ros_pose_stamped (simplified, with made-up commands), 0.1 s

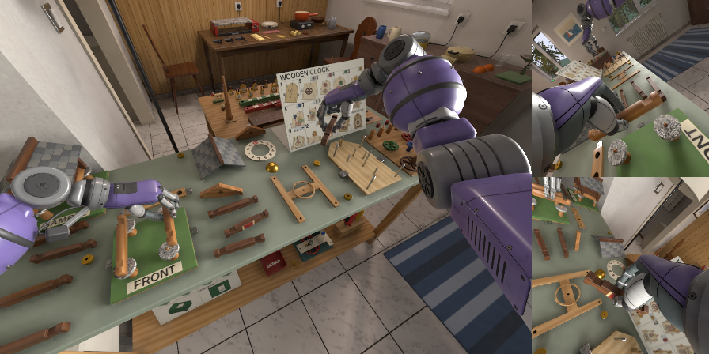R 656 -194 212, 0 0 -100, 44 90 0, 11, tips 15 35 124, 24 60 125, 6 61 125, -11 43 56. L 414 251 115, 9 -21 -97, -42 88 -23, 11, tips 15 -33 124, 23 -59 126, 6 -60 125, -10 -42 56. Base. Head 0 48. Camera 148 0 552, 67 0 -74, 0 -100 0
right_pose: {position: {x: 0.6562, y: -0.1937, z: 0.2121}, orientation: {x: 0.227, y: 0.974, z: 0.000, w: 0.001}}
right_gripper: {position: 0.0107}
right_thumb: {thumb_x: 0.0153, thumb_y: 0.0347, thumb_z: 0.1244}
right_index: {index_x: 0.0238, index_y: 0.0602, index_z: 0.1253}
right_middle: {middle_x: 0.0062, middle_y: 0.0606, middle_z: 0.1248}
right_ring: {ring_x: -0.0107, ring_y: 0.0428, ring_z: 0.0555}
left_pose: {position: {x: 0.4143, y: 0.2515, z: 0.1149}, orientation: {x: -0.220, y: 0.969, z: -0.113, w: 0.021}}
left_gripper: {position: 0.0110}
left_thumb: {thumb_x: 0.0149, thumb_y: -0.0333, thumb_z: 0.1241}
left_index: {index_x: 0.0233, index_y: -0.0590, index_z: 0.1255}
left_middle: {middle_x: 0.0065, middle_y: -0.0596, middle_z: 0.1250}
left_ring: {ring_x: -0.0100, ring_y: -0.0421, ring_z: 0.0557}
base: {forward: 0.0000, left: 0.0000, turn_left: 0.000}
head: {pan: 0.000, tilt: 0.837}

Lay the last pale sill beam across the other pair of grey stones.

right_pose: {position: {x: 0.6564, y: -0.1938, z: 0.2120}, orientation: {x: 0.227, y: 0.974, z: 0.000, w: 0.001}}
right_gripper: {position: 0.0000}
right_thumb: {thumb_x: 0.0173, thumb_y: 0.0528, thumb_z: 0.1183}
right_index: {index_x: 0.0218, index_y: 0.0483, index_z: 0.1213}
right_middle: {middle_x: 0.0060, middle_y: 0.0508, middle_z: 0.1208}
right_ring: {ring_x: -0.0102, ring_y: 0.0424, ring_z: 0.0559}
left_pose: {position: {x: 0.4012, y: 0.2705, z: 0.1018}, orientation: {x: -0.216, y: 0.970, z: -0.112, w: 0.017}}
left_gripper: {position: 0.0000}
left_thumb: {thumb_x: 0.0169, thumb_y: -0.0536, thumb_z: 0.1167}
left_index: {index_x: 0.0216, index_y: -0.0486, index_z: 0.1219}
left_middle: {middle_x: 0.0059, middle_y: -0.0512, middle_z: 0.1215}
left_ring: {ring_x: -0.0100, ring_y: -0.0417, ring_z: 0.0564}
base: {forward: 0.0001, left: 0.0002, turn_left: 0.000}
